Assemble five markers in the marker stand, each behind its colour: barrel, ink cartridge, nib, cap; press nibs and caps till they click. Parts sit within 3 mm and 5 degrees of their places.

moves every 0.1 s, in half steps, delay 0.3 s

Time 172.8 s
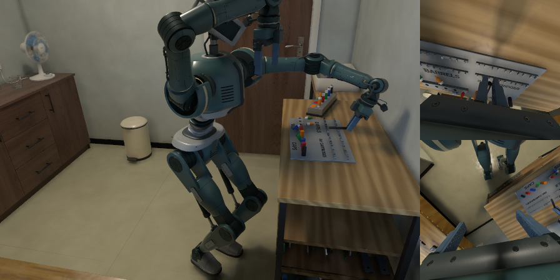C527 R543566499500600500557500582110e476529473 L645652559462592508479500402010e615590611

B487535499
B487534499
B488531499
B489528499
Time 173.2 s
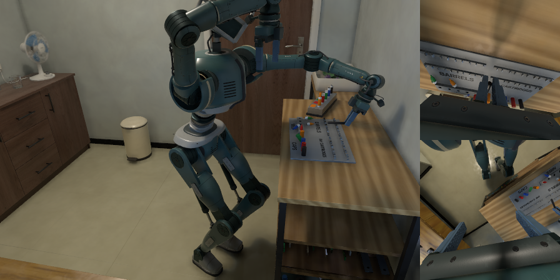C527 R546566514500600500558500582110e479529488 L649652574462592508479500402010e619590626

B491523499
B493518499
B495511500
hold
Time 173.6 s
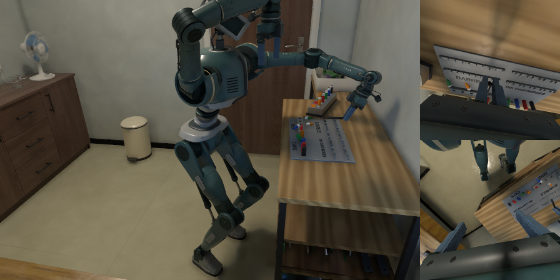C527 R549566526500600500558500582110e482529499 L652652586462592508479499402010e622590636

hold
hold
hold
hold
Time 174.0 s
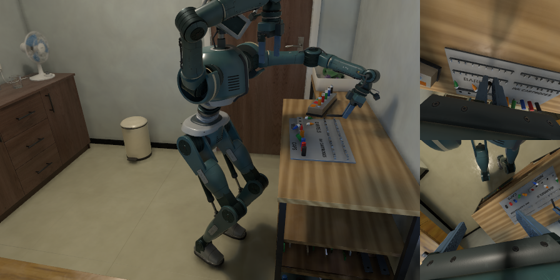C527 R551566532500600500558500582110e483529504 L653652592462592508479499402010e623590642

hold
hold
L500466500
L501432506499502498500
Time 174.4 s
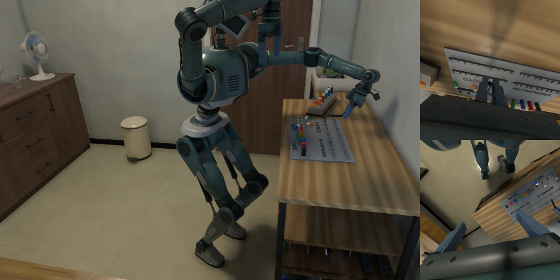C527 R550566532500600500558500582110e483529504 L653652591462592508478500402010e623590641

L507416530497506487500
L514424561495510476500
L523448594490516465500
L528474616486520456500
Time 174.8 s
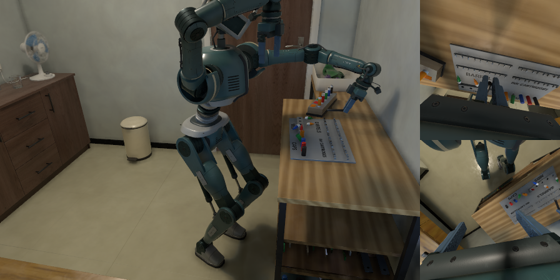C527 R550566531500600500558500582110e483529504 L654640594467594508476500403010e623584647

L530486624483522453500
L528486622481522452500
L528484622480522454500
L526484622478522454500
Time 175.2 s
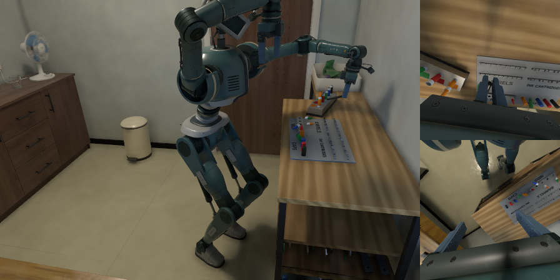C527 R550566532500600500558500582110e483529504 L660632617498600500463499407010e615581677

L527482620476520455500
L527480620473520457500
L527480620471522456500e384558573
L525480619469522458500
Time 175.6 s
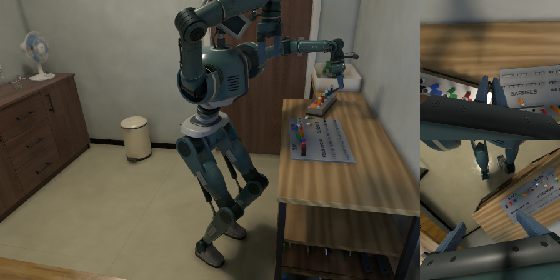C527 R550566532500600500558500582110e483529504 L666629643531593481449500414010e595589705

L523480619467522459500
L523478621467522459500
L521476618464522461500e467554502
L521478612466520463500e496550491
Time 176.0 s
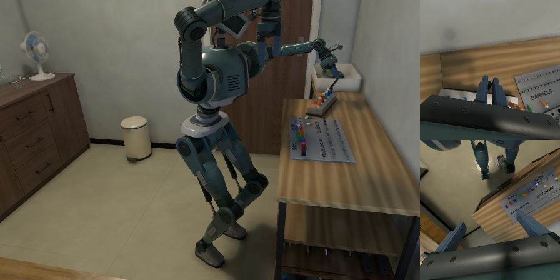C527 R550566532500600500558500582110e483529504 L672624668552572455435499424010e573601717

L514496586472516471500
L509514556482512481500
L504514526492506492500
L502504507
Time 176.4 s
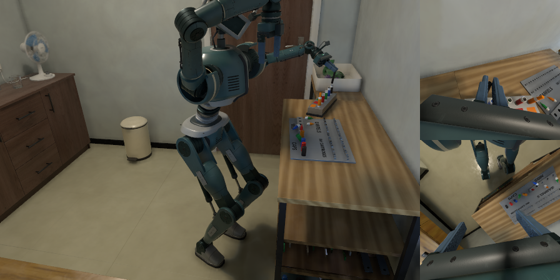C527 R551566532500600500558500582110e483529504 L676620692559543432425499434010e570611716

L500500500
L500500500500500500500
hold
L500502500
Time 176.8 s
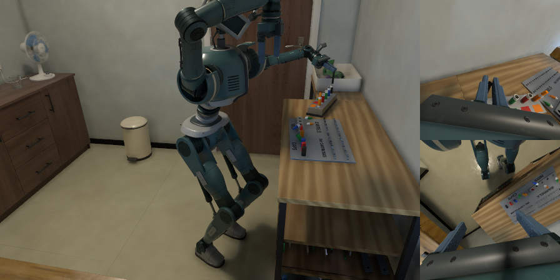C527 R550566532500600500558500582110e483529504 L676622695559538429423500436010e571612715

L498506500
L498512500
L500518500
L500518500
L500510500
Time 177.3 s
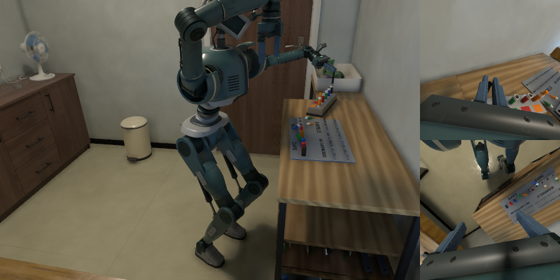C527 R550566532500600500558500582110e483529504 L676623695559538429423500436010e571612715

hold
hold
L500520500
L500542500
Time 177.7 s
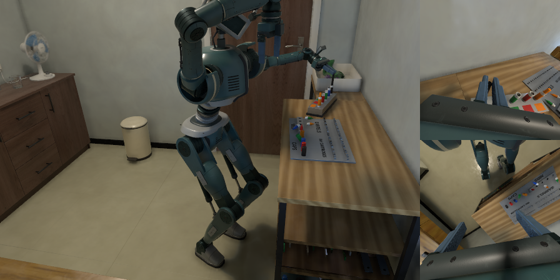C527 R551566532500600500558500582110e483529504 L676626695559538429423500436010e571613715

L500550500
L500550500
L500548502e504518493
L500544500500500500514e504520491
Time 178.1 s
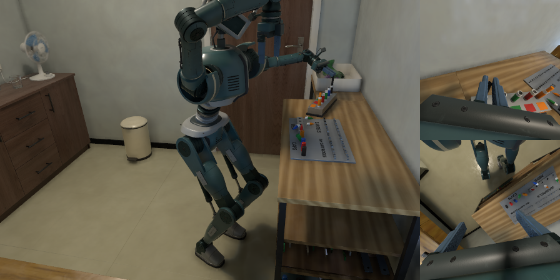C527 R550566532500600500558500582110e483529504 L676630695559538429423500436010e571614715

L500526500
L500510500
hold
hold
